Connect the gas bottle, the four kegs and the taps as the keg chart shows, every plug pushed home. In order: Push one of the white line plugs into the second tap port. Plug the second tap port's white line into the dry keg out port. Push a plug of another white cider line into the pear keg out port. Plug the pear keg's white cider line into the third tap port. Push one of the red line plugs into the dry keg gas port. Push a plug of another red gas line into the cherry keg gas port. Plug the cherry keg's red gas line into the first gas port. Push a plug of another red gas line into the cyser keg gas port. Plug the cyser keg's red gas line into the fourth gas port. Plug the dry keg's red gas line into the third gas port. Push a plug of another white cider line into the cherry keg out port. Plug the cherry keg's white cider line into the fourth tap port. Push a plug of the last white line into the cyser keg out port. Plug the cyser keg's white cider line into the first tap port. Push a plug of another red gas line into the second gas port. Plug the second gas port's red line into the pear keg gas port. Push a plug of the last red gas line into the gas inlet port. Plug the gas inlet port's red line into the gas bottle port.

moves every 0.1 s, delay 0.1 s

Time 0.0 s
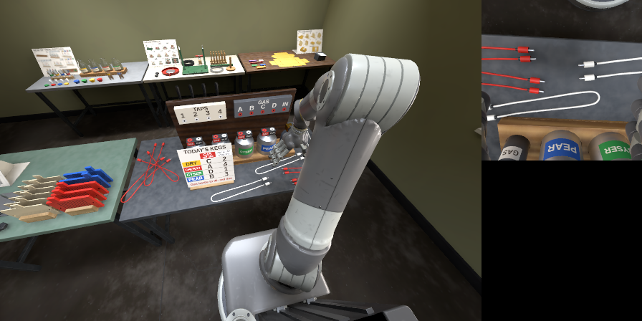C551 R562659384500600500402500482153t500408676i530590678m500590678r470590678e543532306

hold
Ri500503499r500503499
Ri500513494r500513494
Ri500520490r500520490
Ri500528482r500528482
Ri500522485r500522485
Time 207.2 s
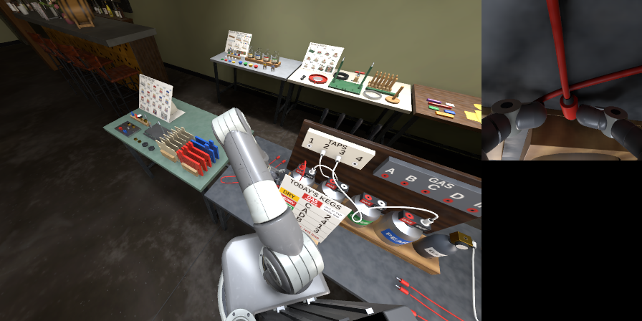C551 R556724377548587485534497594029t500473658i530625657m500525660r470625657e492580345

R501507502i500501499
R501508501t500504501i500499500
R500508502t500502500i500498502m500494498r500498502
R500508503t500502500i500494505m500494497r500496503
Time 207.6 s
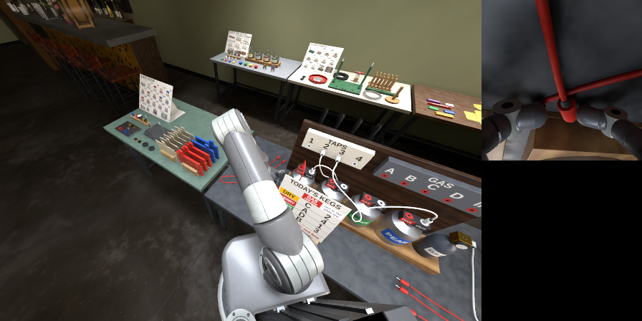C551 R556726377548587486534497594028t500474656i530626655m500525660r470625657e492581346

Rt500502500i500493506m500493497r500495504
Rt500503501i500493506m500494498r500496504
Rt500503501i500493506m500495498r500493505
R500507502t500504501i500493506m500495498r500493505
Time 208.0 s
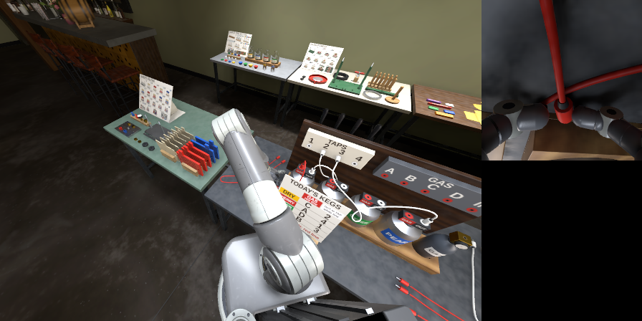C551 R556726377548587487534496594021t500475655i530626656m500520658r470620661e492581346

Rt500504501i500493506m500494498
Rt500505501m500494498r500496503
Rt500505500i500493506m500493498r500496503
Rt500506500m500493498r500496503
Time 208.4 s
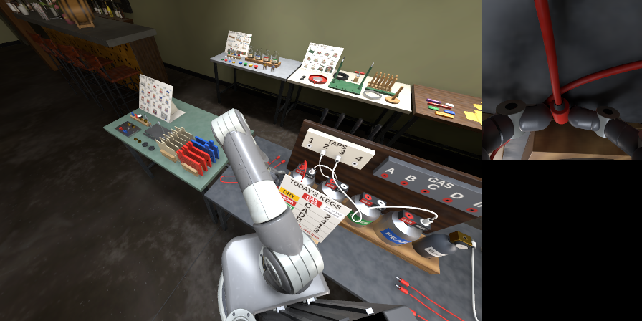C551 R556726377547587487534495594015t500478655i530625656m500516657r470613666e491581346

R501502501t500506500m500492497r500496502
R501497501t500506500i500493506m500491496r500497502
R501491501t500507499i500493506m500490496r500497502
R501485500t500508498i500492506m500488495r500498502
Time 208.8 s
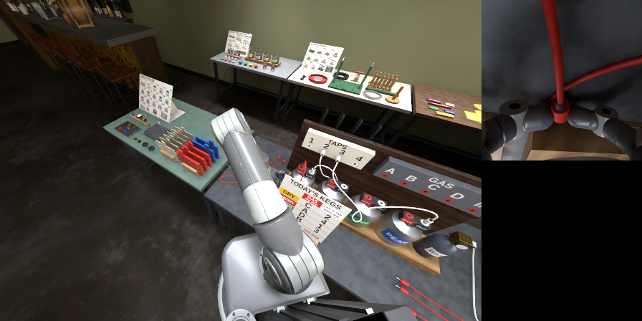C551 R556725377548587487534496594012t500481656i530622659m500515658r470608669e492580345

R501479499t500509497i500492506m500487494r500497502
R501477499t500508497i500492506r500494503
R501479499t500508496i500492505m500485492
R501482500t500510496i500492505m500483491r500494503
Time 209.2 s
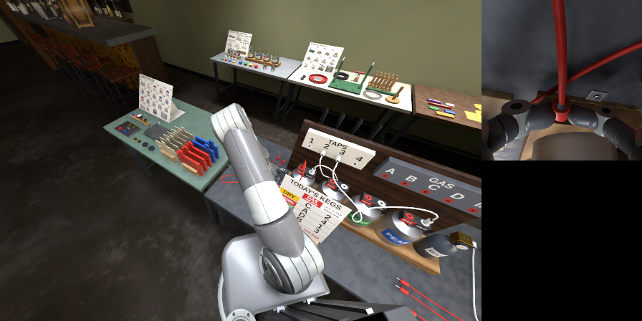C551 R556717377547587486534497594011t500482657i530613666m500516660r470605671e492574342

R500490501t500509496i500492505m500485492r500493503
R500497500t500505498i500492505m500490495r500493503
Rt500505497i500492505
Ri500492504
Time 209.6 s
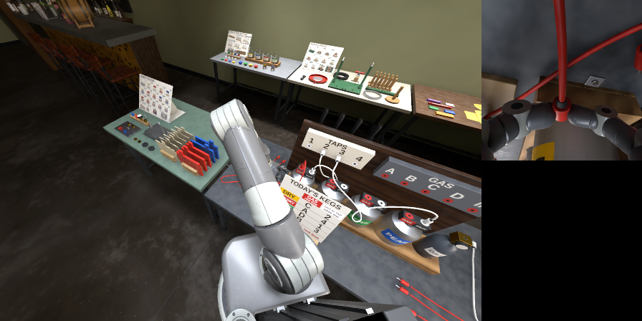C551 R557712377548587485534497594011t500482657i530603673m500516660r470596675e493571340

hold
hold
Ri500497501
hold
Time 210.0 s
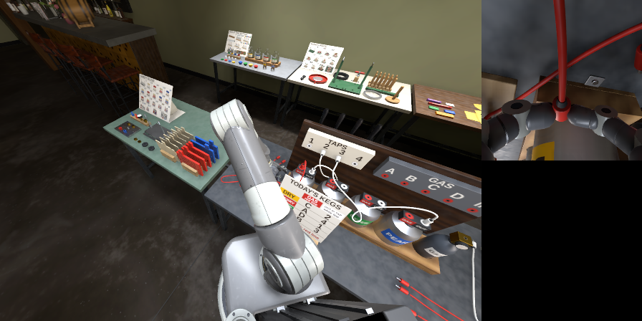C551 R556712377548587485534497594011t500482657i530596676m500516660r470595676e493571340

R500508500
R499520500501500499500
R499526500
R499523500t500506497m500489494
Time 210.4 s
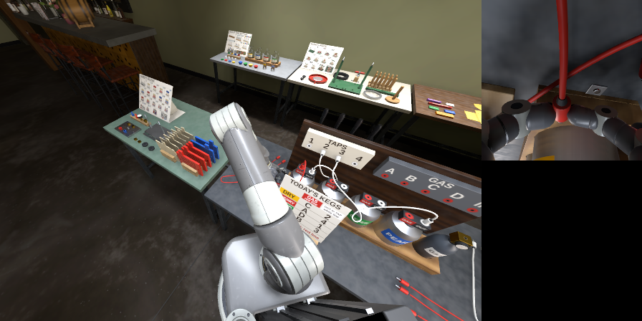C551 R556717377549586486534496594011t500482657i530598674m500516660r470595676e492574342

R500522498t500508496i500494503m500487492
R501520497t500509495i500494503m500485491
R501515496t500504498i500494504m500493496
Rt500499500i500494504m500500501
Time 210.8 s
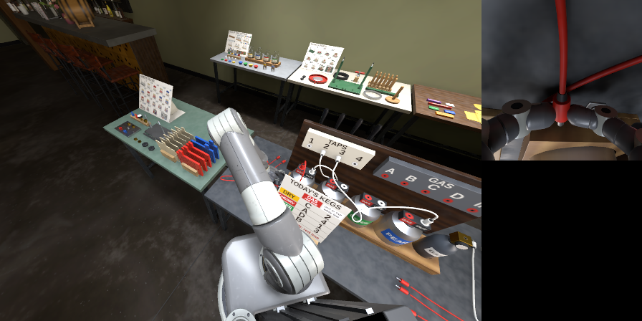C551 R556724377549587490534492594011t500482657i530609668m500516660r470595676e489579344

Rt500498500m500502500
Rt500497500m500503500
Rt500495500m500505500
Rt500492501i500501500m500508500r500510495
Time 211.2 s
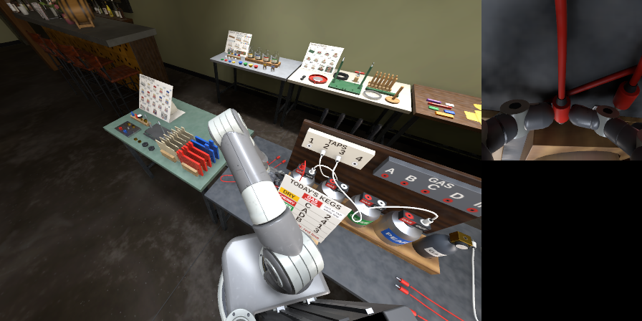C551 R556724377549587489533493594015t500480657i530611667m500518660r470595676e490580345

Rt500494500i500508495r500520489
Ri500508494m500504500r500518490
Rt500498500i500509493r500515490
Ri500509493r500512491
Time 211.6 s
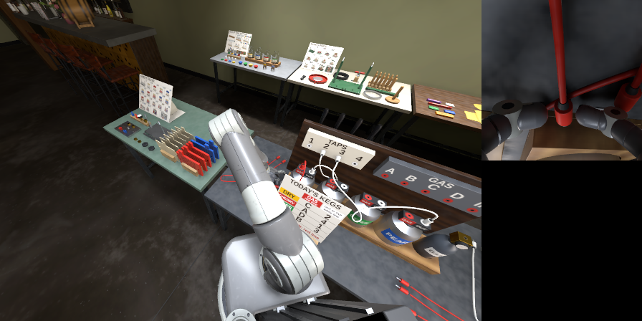C551 R556725377549587488533494594028t500474657i530619662m500524660r470612667e490581345

R499496502r500510492
R496488505i500507494r500507494
R492481509i500501499r500504497
R489477512i500498502
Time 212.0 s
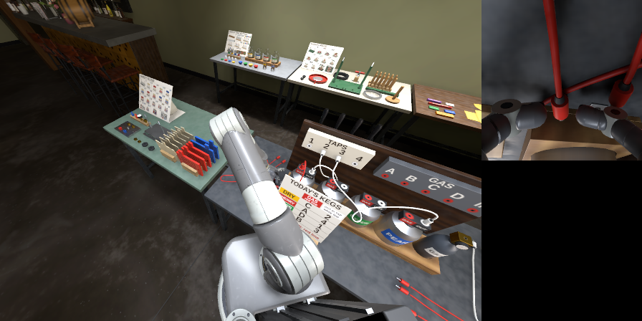C551 R555722378548586487534496594029t500473658i530628654m500524660r470623658e490580344

R488478513
R489482513
R492488511
R496495505
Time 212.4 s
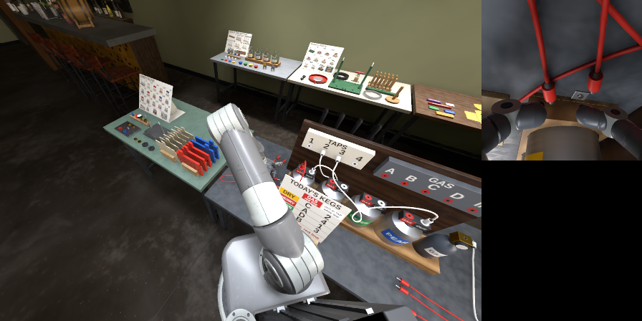C551 R550713384548587486534496594029t500473658i530625657m500524660r470625657e490574341

hold
hold
R504507495501502500500
R509514490502503500500
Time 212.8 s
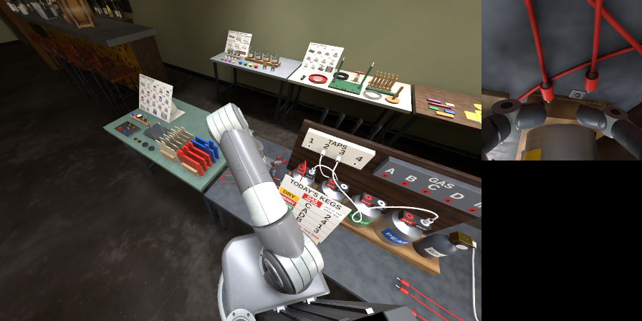C551 R550712385548586486534496594029t500473658i530625657m500524660r470625657e490574341

R511517488502504500500
R510516488502504500500
R510516489501503500500
R510516489
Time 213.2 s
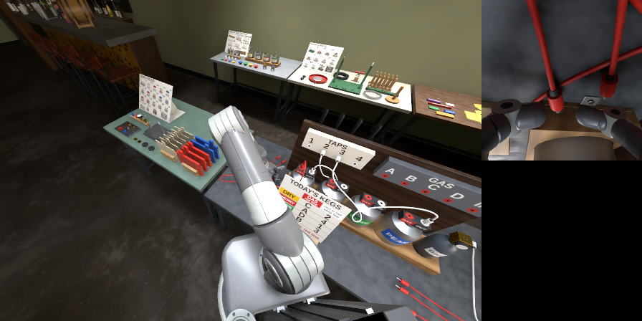C551 R555721379548587485540493591029t500473658i530625657m500524660r470625657e490579344

R508514493
R504511497
R501509499
R501508500t500504500m500496500
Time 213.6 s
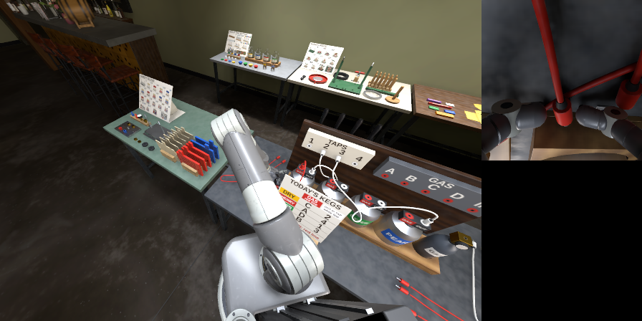C551 R557725377548587485540494591029t500473658i530625657m500524660r470625657e491582346

R501506500t500505500m500495500
Rt500504501
R500505501m500495500
Rt500502501m500501500
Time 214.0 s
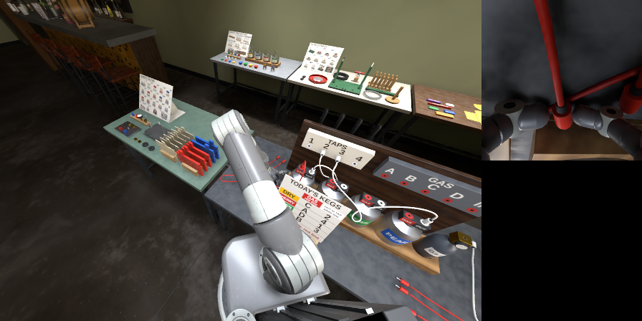C551 R557726377547587485540494591021t500476656i530626656m500520660r470625657e491582347

Rt500502501
R501506501t500503501
Rm500501500
Rt500503502
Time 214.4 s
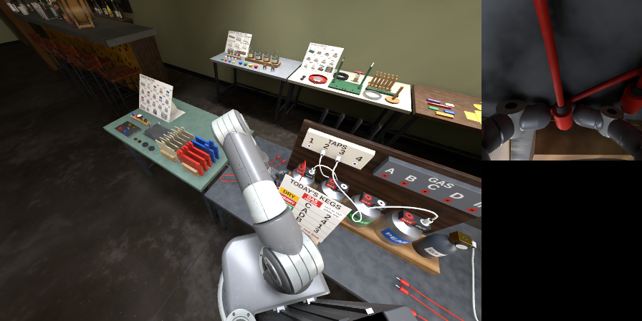C551 R557726377547587485540494591021t500478656i530627655m500521660r470625657e491582347

R500505502500500499500t500503502
R500504502
R501501502t500502502
R501496501t500499501i500498502m500497499
